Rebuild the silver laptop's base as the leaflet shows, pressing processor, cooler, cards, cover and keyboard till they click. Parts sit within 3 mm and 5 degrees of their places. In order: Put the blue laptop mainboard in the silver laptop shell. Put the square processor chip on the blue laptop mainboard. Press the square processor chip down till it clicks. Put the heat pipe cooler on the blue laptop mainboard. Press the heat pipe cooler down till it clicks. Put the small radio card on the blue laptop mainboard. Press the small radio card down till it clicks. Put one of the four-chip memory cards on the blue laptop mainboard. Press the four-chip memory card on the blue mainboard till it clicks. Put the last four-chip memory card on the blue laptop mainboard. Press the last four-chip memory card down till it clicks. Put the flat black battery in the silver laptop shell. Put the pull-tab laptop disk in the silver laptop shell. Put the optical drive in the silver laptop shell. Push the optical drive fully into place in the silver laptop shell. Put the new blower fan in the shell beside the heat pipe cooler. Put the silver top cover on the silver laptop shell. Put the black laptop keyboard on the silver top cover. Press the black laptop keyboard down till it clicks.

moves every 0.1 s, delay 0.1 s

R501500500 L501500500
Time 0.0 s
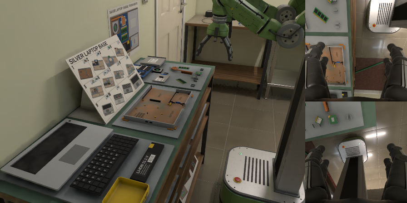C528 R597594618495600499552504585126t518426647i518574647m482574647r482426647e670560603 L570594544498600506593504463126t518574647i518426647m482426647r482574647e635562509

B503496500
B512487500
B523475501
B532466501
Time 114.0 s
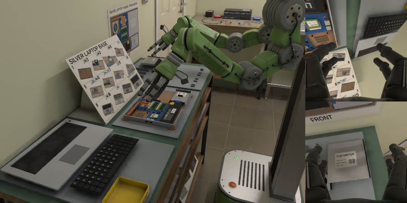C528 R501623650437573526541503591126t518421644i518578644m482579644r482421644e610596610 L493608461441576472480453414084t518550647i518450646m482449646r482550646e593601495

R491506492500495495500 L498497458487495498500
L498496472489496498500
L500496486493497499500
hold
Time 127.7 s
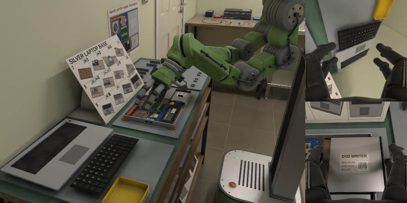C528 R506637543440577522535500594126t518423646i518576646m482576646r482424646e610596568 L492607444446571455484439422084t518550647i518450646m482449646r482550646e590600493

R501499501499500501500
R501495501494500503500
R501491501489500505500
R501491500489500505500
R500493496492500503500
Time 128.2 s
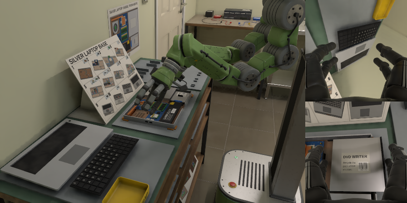C528 R506635543437576515535511593126t518423646i518576646m482576645r482424645e613599572 L492607444446571455484439422084t518550647i518450646m482449646r482550646e590600493

R498496492495500501500
R497499489
R496500488
R497497490
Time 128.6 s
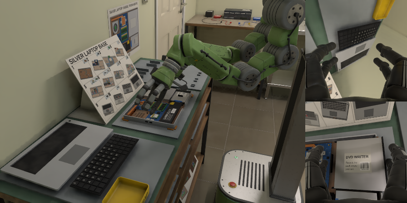C528 R504634539436576510534517592126t518423646i518576646m482577645r482424645e611598570 L492607444446571455484439422084t518550647i518450646m482449646r482550646e590600493

R500493497
R503487504
R503482506
R502481504
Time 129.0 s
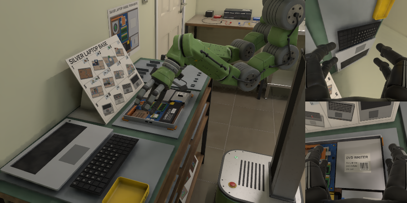C528 R504630539435576510534517592126t518423646i518576646m482577645r482424645e611596570 L492607444446571455484439422084t518550647i518450646m482449646r482550646e590600493

R501487501
hold
hold
hold
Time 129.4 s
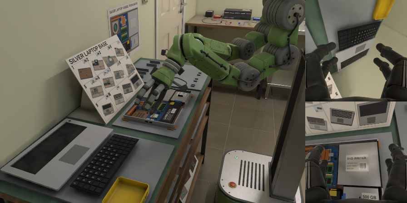C528 R504626539435576510534517592126t518423646i518576646m482577645r482424645e610595570 L492607444446571455484439422084t518550647i518450646m482449646r482550646e590600493

R505494515496501503500 L502500512499506498500t500498500i500503500m500504500r500496500
R510489531491503506500 L503501525498513495500t500492500i500509500m500509500r500491500
R514486548487506508500 L505502540496520493500t500489500i500512500m500513500r500487500
R515484559486508508500 L505503550495525492500i500512500m500512500r500488500
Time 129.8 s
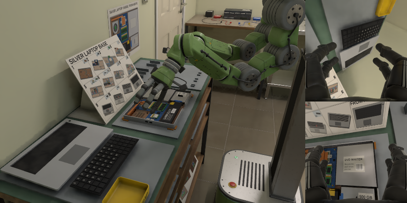C528 R506623547432573506536527590126t518423646i518576646m482577645r482424645e618601578 L492608451444573460472438426075t518545647i518454646m482455646r482545646e593601495

R516485565488509507500 L505505556493529491500t500494500i500505500m500505500r500495500
R515487567490510505500 L504506558492530491500t500496500i500505500m500504500r500496500
R515490567492511503500 L504506560492530492500t500499500i500502500
R515490567494512502500 L504506562491530493500t500495499i500509499m500509499r500491499
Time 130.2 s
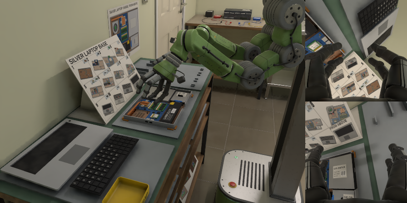C528 R512617574426567503544545578126t518423646i518576646m482577645r482424645e629607589 L493610475440577476438437452058t518537647i518463646m482463646r482536646e597601500

R516491567496513502500 L505505563490530494500t500498500i500501500m500501500r500499500
R516491568497513501500 L505505565490531495500t500495499i500507499m500506499r500494499
R516493568498514500500 L505505566490531496500t500501501i500497501m500497501r500503501
R517493568498514500500 L505505566489531496500
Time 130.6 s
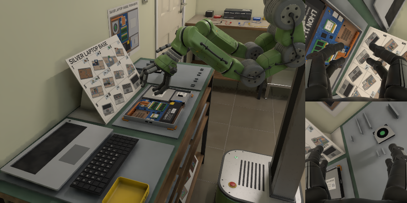C528 R519613602425566511555551566126t518423646i518576646m482577645r482424645e634608596 L495613503440579491421439494049t518533646i518468646m482468646r482531646e600601504

R517494567499514499500 L505507566489531497500
R518494567500514499500 L504507567489531498500
R518494566501515498500 L504506567489531499500
R520494566502515497500e497492511 L504506568488531500500e495499508
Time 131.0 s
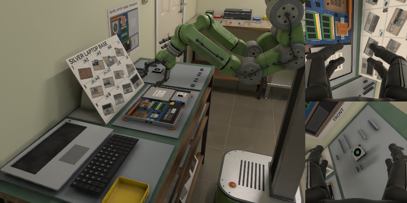C528 R526611631429566525567552553126t518423646i518576646m482577645r482424645e635607600 L497616531442582504426446539055t518535647i518465647m482465647r482534647e598599510

R521493565504515496500 L505507567488530500500
R523493564504516496500 L505507568488530500500
R524494560505516494500 L504508568488530500500
R524494555506515493500 L503509567488529500500
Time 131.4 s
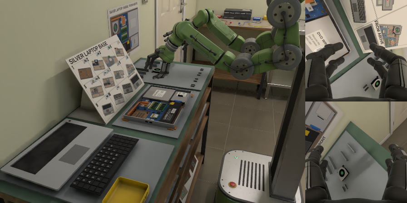C528 R535609658440569541580546539126t518423646i518576646m482577645r482424645e633604605 L499619560447584513451457576055t518535647i518465647m482465647r482534647e593597519

R520494542505512493500 L503509567488529500500
R516496527504509494500 L504509567488529500500
R509496513503505496500 L504510567487528500500
R504498504 L504511566486527499500
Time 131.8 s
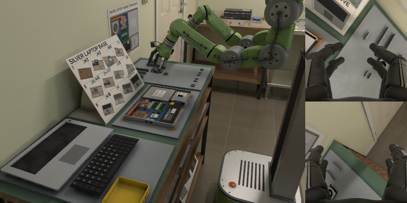C528 R543607674454570554589537529126t518423646i518576646m482577645r482424645e630602609 L500624589454587517488474596055t518535647i518465647m482465647r482534647e585590533

L503512564486525497500
L502513559486522496500
L502510545489517496500
L502506530492512496500
